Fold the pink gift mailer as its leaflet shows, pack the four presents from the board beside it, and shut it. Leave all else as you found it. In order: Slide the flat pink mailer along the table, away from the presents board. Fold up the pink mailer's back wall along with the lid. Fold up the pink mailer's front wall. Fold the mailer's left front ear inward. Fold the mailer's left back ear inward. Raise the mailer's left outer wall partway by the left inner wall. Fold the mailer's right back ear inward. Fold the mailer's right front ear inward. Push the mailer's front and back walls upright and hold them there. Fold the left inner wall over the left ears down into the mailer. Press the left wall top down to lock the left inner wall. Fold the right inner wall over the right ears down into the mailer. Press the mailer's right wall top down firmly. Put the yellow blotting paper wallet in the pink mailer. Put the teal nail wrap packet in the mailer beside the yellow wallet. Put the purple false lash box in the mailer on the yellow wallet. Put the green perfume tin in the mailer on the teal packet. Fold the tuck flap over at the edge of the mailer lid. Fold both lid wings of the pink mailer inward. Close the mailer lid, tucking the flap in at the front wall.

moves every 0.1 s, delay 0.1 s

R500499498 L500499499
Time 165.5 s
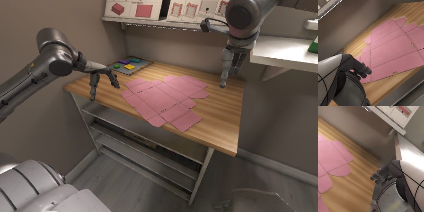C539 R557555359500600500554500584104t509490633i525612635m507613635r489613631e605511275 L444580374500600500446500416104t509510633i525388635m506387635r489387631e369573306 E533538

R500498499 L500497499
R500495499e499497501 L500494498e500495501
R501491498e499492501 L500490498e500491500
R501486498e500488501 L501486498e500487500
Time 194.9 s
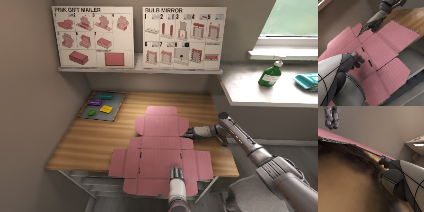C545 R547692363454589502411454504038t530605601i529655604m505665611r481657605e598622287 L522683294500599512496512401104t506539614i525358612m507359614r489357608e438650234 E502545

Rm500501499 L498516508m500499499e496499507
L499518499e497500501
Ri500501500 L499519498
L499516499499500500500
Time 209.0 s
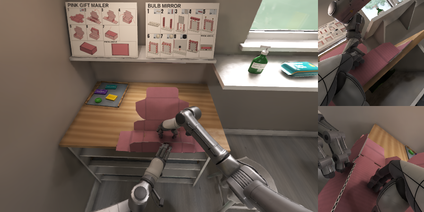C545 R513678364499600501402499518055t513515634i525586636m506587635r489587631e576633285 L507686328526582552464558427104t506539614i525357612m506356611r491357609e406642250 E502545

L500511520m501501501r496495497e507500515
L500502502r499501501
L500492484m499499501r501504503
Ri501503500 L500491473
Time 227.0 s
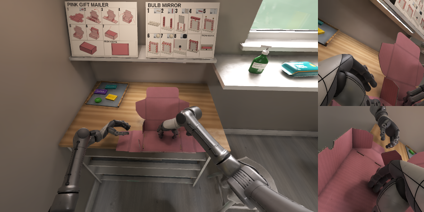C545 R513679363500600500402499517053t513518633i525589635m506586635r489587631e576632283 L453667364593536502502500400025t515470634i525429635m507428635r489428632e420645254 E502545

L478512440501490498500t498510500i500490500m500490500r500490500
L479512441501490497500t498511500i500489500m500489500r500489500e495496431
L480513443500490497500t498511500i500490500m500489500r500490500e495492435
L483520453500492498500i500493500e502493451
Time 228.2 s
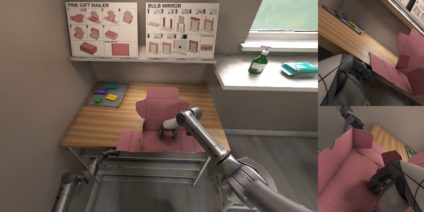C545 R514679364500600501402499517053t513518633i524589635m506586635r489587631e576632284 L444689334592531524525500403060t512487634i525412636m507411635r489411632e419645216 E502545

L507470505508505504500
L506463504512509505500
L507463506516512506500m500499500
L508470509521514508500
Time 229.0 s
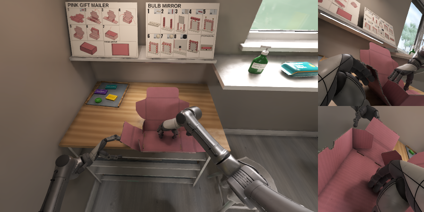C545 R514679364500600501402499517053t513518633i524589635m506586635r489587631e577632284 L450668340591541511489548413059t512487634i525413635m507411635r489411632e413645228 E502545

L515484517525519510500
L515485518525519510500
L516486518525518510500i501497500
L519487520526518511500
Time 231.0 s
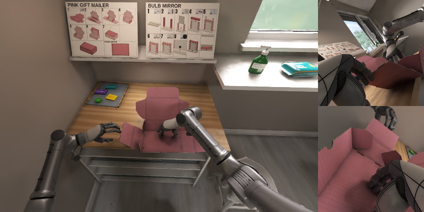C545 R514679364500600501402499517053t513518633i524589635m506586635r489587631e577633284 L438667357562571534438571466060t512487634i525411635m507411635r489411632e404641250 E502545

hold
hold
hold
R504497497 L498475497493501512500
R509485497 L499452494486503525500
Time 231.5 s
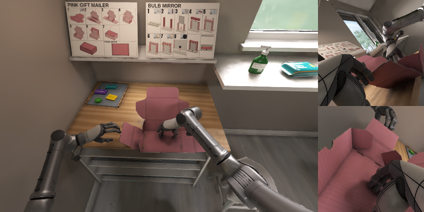C545 R514679363500600500402500517053t513518633i525589635m506586635r489587631e577632284 L438666357561572533437569466060t512487634i525411635m507411635r489411632e404641250 E502545

R527475496 L512444494486506530500e462475523
R548472493500500501500t500499500m500501500 L528454498487508529500e478476543
R562476493496504504500 L548468505489510526500e497479560
R563481495492509509500t500499500 L564480510491512523500e515482569
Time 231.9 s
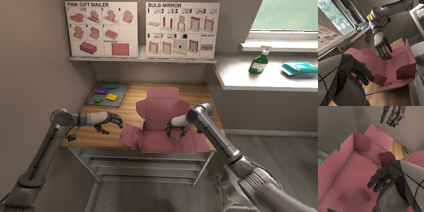C545 R527669361499600500402499518054t513516634i525586635m506586635r489587631e585632282 L443647355526596512412529463060t512487634i525411635m507412635r489411632e391632258 E502545

R553488498488516514500 L571490511493513519500e530486567
R542494499485521517500 L571496508495512515500e538489559
R535497500484523518500i500501500 L569503503498511509500e543495544
R533498499484524519500 L567510500499509504500e544501529
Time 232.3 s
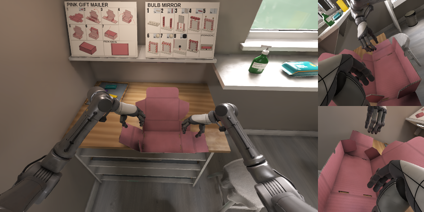C545 R546665359476596485411484543055t513516634i525586635m506587635r489587631e596631274 L471644358501600500402501478060t512487634i525411635m507411635r489411632e400626284 E502545

R531498499484524519500 L560522499500507501500
R530500501484524519500 L551532499500505499500
R524502506485524518500 L531544499501503498500
R516504513486525518500 L513553499
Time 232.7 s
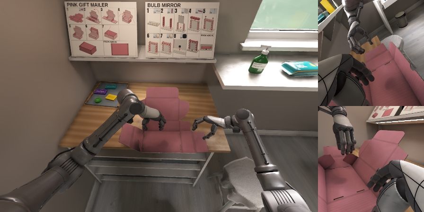C545 R558664360444580478438477575055t513515634i525587635m506587635r489587631e598633268 L494654359499600499401499487060t512487634i525411635m507411635r489411632e417627293 E502545

R504507522487526517500 L501555499
R494509531488526517500 L498550499
R488512539490525515500 L497540498
R486515545493522512500 L498527499
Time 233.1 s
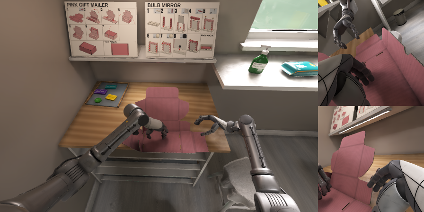C545 R559667371420559490475482595055t513515634i525587635m506587635r489587631e592637266 L496676359499600500401499488060t512487634i525411635m507411635r489411632e421631289 E502545

R487517550499512505500 L498513499
R489518549505502498500
R494512533506498496500 Lt500499500
R498504513 Lm500499501
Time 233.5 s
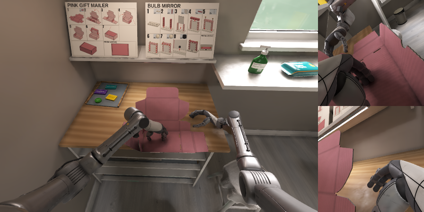C545 R554674392415552501489481598055t513515634i525587635m506587635r489587631e584631283 L496679360500600501401500488060t512488634i525412635m507412635r489411632e422632288 E502545

Lt500498500i500499501
hold
Li500498501m500498501
L498509499499500501500i500498500
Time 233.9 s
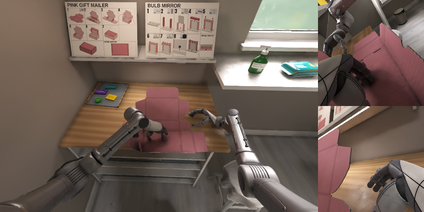C545 R554674393416554501489479597055t513515634i525587635m506587635r489587631e583629287 L496679360501600501401501488060t512488634i525412636m507412635r489411632e422632288 E502545

R498499501 Lt500497500
hold
R499500501 Lm499498501
Li500498500
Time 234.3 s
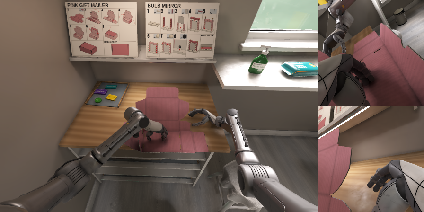C545 R554674393416554502489479597055t513515634i525587635m506587635r489587631e583629287 L497679360500600500401500488060t512488634i525412635m507412635r489411632e422632288 E502545

hold
Lm499497501
R492500500
R478500502500499500500 Lt501496500
R473499497498498502500 Li501497501
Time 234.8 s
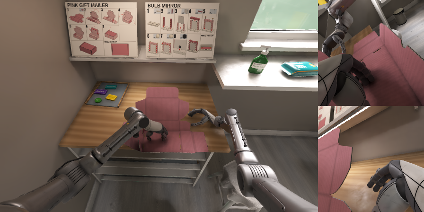C545 R552674394416554501488479597055t513515634i525587635m506587635r489587631e582629287 L496679360500600500401500488060t512488634i525412635m506412635r489411632e422632288 E502545

R480496486495496506500
R487496477492496509500
R488495474490497510500
R484497476489500509500
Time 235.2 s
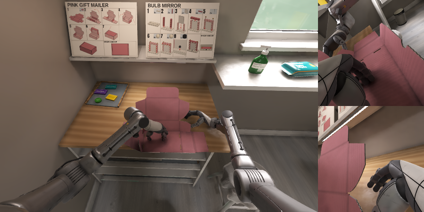C545 R544673387412546493485486598055t513516634i525587635m506587635r489587631e580632284 L496679360501600500401501488060t512487634i525412636m506411635r489411632e422632288 E502545

R479498482489504508500e495514476 Li500497500
R474499488491508506500t500498500e496514473 Lm500498501
R473499493495511503500e495514473
R478499497498510501500t500498500e494510479
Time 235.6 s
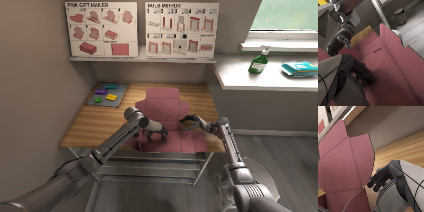C545 R535672380407537494493499600055t513516634i525587635m506587635r489587631e578638274 L496679360500600500401500488060t512487634i525412635m506411635r489411632e422632288 E502545

R488499499500506501500t500499501e496505490 Lt501496500
Rt500499501
hold
Lm501498501
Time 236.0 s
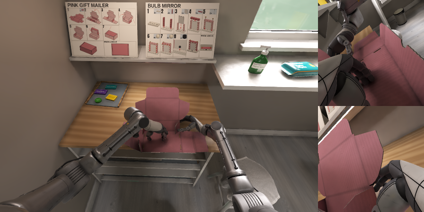C545 R530671380407536501501500600056t513514634i525587635m506587635r489587631e577641268 L496679360500600500401500488060t512487634i525411635m506411635r489411632e422632289 E502545

Li499497500
hold
R501500500t500501500
Lm501499501
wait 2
R496500499t500502499i500498500m500499500r500498500
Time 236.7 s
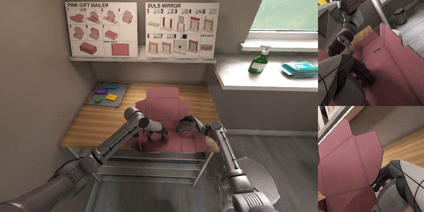C545 R531671380407536501501500600056t513514634i525587635m506587635r489587631e577641268 L496679360500600501401500488060t512487634i525411635m506411635r489411632e422632288 E502545

R493500498t501505499i500495500m500495500r500495500e503500500
R490500497t501508500i500491500m500492500r500492500e505500499
R490500497t502510500i500493500m500490500r500490500e505500499 Lm501499502
R490500496t500498500i500503500m500489500r500489500e504500499 Li499498501
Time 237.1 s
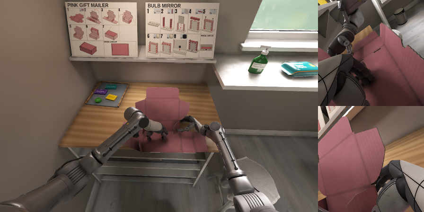C545 R529671380407536501501500600048t513518634i525583635m506582635r489583631e578641267 L496679360500600501401500488060t512487634i525411635m506411635r489411632e422632288 E502545

R491500496t500504499i500498500m500501500r500497500e504499499
R492500496t500503499i500497499m500504500e504499499 Li500499500
R492501497t500507499i500492499m500503500r500501500e503500499
R493501496t500506500r500498500
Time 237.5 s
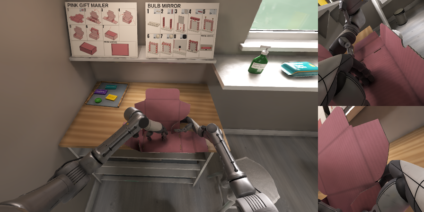C545 R525672378407535501501500600041t514522633i525579635m506578635r489575631e580641266 L497679360501600501401501488059t513487634i525411636m507412636r489411632e422632288 E502545

R497501496t500506500m500498500
R510500498t499507499i500497500m500497499r500497500 Lm500498501
R523500500t499507499i499495500m500496500
R532500500t499507499i499494500m500496500r500497500
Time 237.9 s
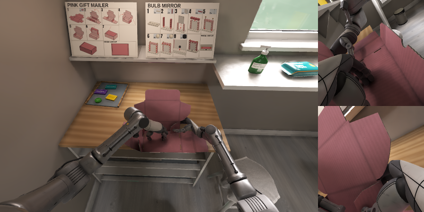C545 R525672377407535501501500600031t515528633i525575634m506577635r489573631e581641265 L497679360501600501401501488059t513486634i525411635m507411635r489411632e422632288 E502545

R533500500t499506499i499493499m500496500 Lt500498500
R532501500t500509498i500493498m500496499r500496500
R533500497t500509498i500493498m500495499 Li500500501
R541496485t500508498i500495499m500496499r500501500
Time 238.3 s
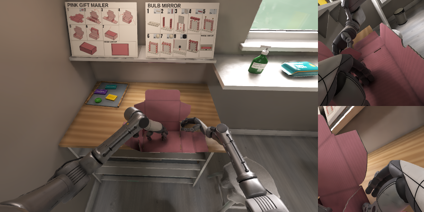C545 R538672377407536501501500600018t516536632i524568634m506572634r489570631e587639265 L497679360500600501401500488059t513486634i525411635m507411635r489411632e422632288 E502545

R547494472t498490503i501506502m500502501
R532495477t498489503i501506502m500502501r500503500
Rt498490503r500501500 Li500501500
R499499500i500501501m500500501 Lm500498501
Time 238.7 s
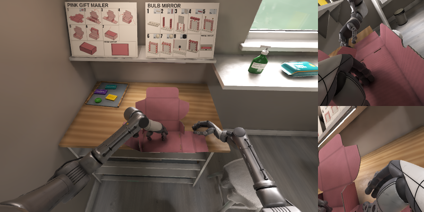C545 R554671369407536501501500600020t516533633i525569635m506571635r489571631e596638257 L496679360501600501401501488059t513486634i524411636m507412635r489411632e422632289 E502545

R499500500500500500500 L499500500500500500500m500497501
L499500500
Lt500499501
R499498499 Lt500501500
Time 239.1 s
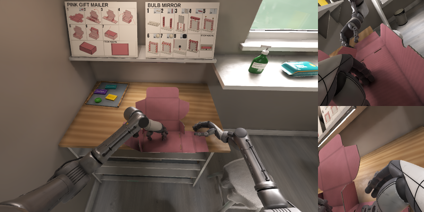C545 R555671368407536501501500600024t515530634i525571636m506571635r489571631e597638256 L497678360501600501401501488058t513485634i525412636m507411636r489411632e422632288 E502545

Lt500502500
R499499499 Lm500499500
R501499490 L498503499
R505498478 L497505498m500500499
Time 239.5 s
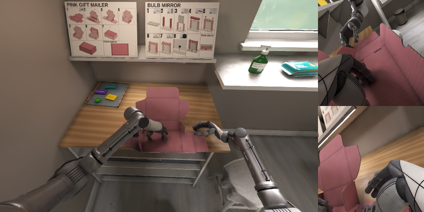C545 R555671368407536501501499600024t515530634i525570636m506571635r489571631e597638256 L497678360501600501401501488059t513486634i525412636m506410636r489411632e422632288 E502545

R507497470 L496507497499500501500
R507496469 L496509497m500501500
R506498458499499500500 L496510497t500501500i501500499m500501500
R504500443500499500500
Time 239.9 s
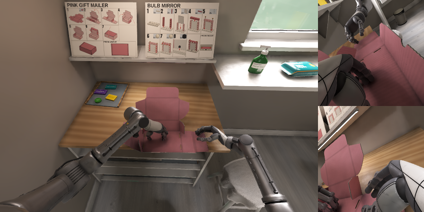C545 R557670358407536502502499600024t515530634i525570636m506571635r489571631e599640245 L496679360501600501401501488060t513486634i524411636m507410635r489411632e421632289 E502545

R501507433508499500500 Lm500502500
R498515433518499500500 Li500501500
R490522443524500501500 Lt500502501
R480524455525500501500 Li500501501m500503501
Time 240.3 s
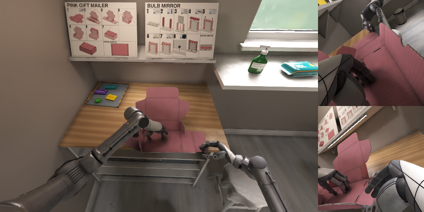C545 R558673333407537505501488599024t515530634i525570636m506571635r489571631e597641220 L496679360500600501401500488060t513486634i525411635m506410635r489411632e421632289 E502545

R468519475518499501500
R459511495 Li500502501
R467498514
R483488527 Lt500503500m500504500
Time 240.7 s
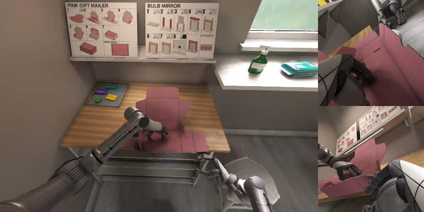C545 R547680322407533514501464593024t515530634i525570636m506571635r489571631e582645212 L496679361500600501401500488059t513486634i525411636m506410635r489411632e422632289 E502545

R493483532
R492482531
R485485524
R477490515 L495510497
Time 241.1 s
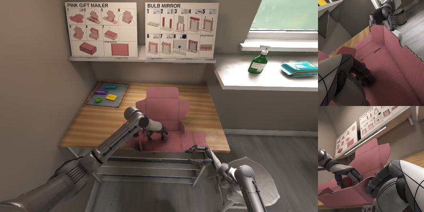C545 R541674334407533513500464593023t515530634i525570636m506569635r489571631e582646221 L496679360501600501401501488059t512487634i525412636m506412635r489411632e422632289 E502545

R470495507 Li501501500
R466497503i501504501e495501502 Lt500503500
R466499500e498500501 Lm500501500
R469500499i500502500e494501500
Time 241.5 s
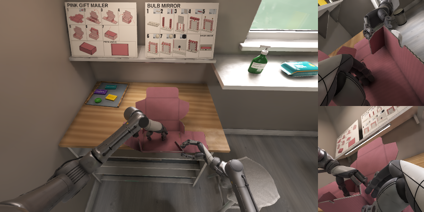C545 R531672338407533513501464593024t515530634i525570636m506571635r489571631e580647224 L496679360501600501401501488058t513486634i525411636m506412635r489411632e422632289 E502545

R488500499i500501500 Lm500500501
R515500500
R534500500i500499500 Lt499504501i500501500
R539500499
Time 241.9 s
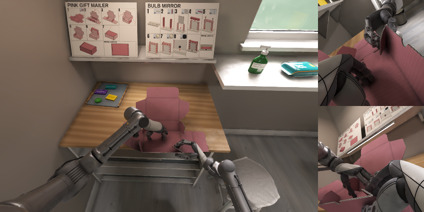C545 R527672338407533513501464593025t515530634i525573636m506571636r489571631e580647224 L497679360501600501401501488058t513486634i525411636m507412635r489411632e422632289 E502545

R540498499495500500500
R540497499487500500500i500499500 Lm500499500
R539495498478500500500 Lt499505500
R537494498473500500500
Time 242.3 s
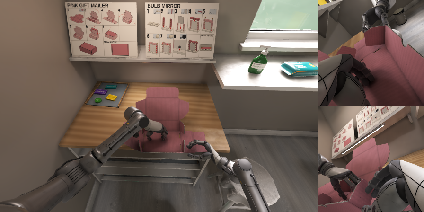C545 R543672338407534511501472596025t515530634i525571636m506571636r489571631e591644224 L496679360500600501401500488058t513486634i525411635m506412635r489411632e422632289 E502545

R526496499479500499500 Li500502500
R510498499490500500500
Lt499505500m500498501
hold
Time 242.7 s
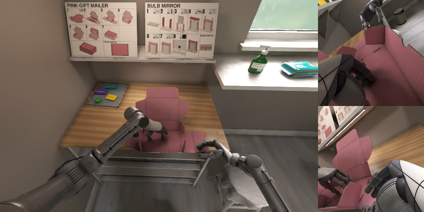C545 R554670337407536500500500600024t515530634i525571636m506571636r489571631e604638225 L496679360500600501401500488058t513486634i525411635m506413635r489411632e421632289 E502545

R499499500
Lt499506500m500498501
Ri500501500
Rt498489502i501516500m500507500r500502500
Rt494465500i501542495m501530499r500517501 Lt499506500m500497501
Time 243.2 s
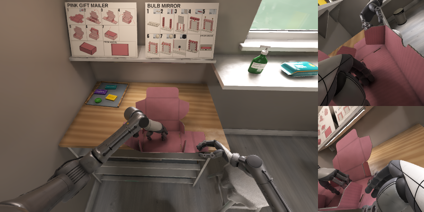C545 R554670337407536501501500600024t515530634i525571636m506571636r489571631e604638225 L496679360500600501401500488058t513486634i525411635m506412635r489411632e421632289 E502545

Rt492444489i500555486m501554489r500544494
Rt493444480i499553477m500558480r500559484
Ri499532482m499543478r500551479 Lm500496501
Rt498483488i500516488m499522485 Li500502500
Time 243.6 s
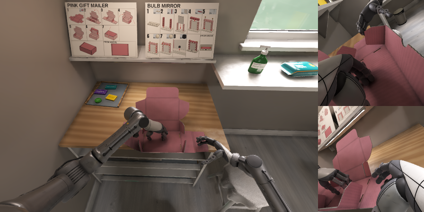C545 R554670337407536501501500600104t507479628i525626624m507621627r489612627e604638225 L496679360500600501401500488058t513486634i525411635m506412635r489411632e422632289 E502545

Lt499507500
Rt500497496r500506495
Ri499500500m500500501r500501499
R491494513504495500500t500502501i500496504m500496504r500496504 Lm500495501
